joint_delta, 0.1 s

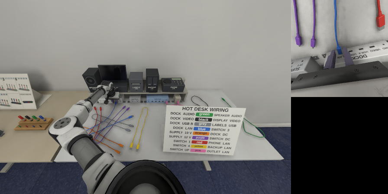R joints -62 85 96 72 -84 -69 -12, 852 266 43, 25 1 -97, 0 100 1, 25. Torso joints 663. Base. Head 0 43. Camera 254 0 660, 73 0 -68, 0 -100 0

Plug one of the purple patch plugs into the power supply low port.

R481536487549469477518500 T499 B500500500
